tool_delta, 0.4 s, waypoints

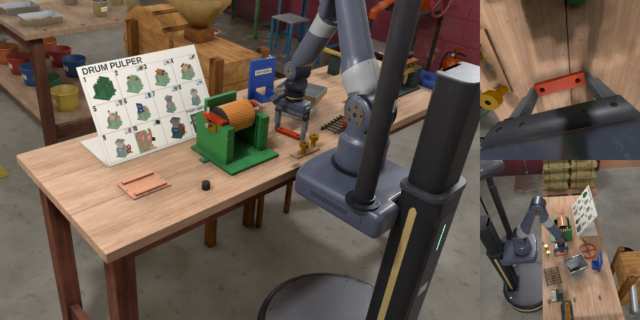R 218 760 1493, 0 100 0, -79 0 62, 94. Base. Camera 775, 3 51 86, 100 -6 0

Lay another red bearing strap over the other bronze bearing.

R506502447500500501490 B500500500
